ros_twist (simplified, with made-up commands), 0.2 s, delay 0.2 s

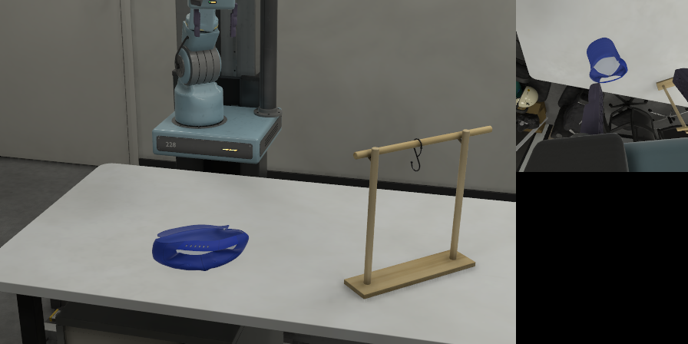R 499 152 448, 6 -2 -100, -43 90 -5, 72. Base. Camera 2259 730 829, -90 -22 -37, -24 97 0

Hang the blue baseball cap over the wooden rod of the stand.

twist: {linear: {x: 0.043, y: 0.062, z: -0.066}, angular: {x: -0.09, y: 0.00, z: 0.30}}
gripper: {position: 0.067}
cmd_vel: {linear: {x: 0.000, y: 0.000}, angular: {z: 0.00}}
